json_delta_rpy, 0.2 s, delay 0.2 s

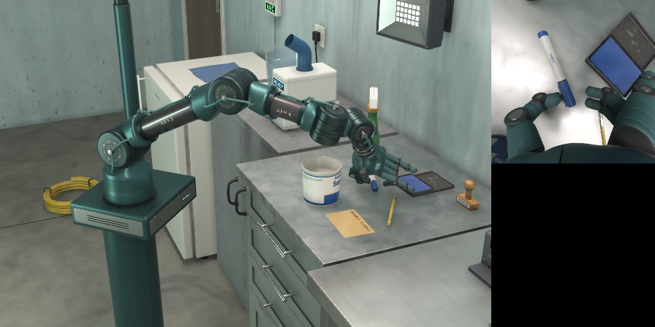R 782 143 25, 16 48 -86, 98 1 18, 37, tips 0 -28 128, 35 101 131, 12 26 131, -12 27 130, -35 102 129. Camera 1173 -1590 900, -38 82 -42, 91 41 -3

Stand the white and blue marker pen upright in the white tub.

{"arm": {"position": {"x": 0.4, "y": 0.6, "z": -6.5}, "rotation": {"roll": -0.2, "pitch": -0.1, "yaw": 0.0}}}
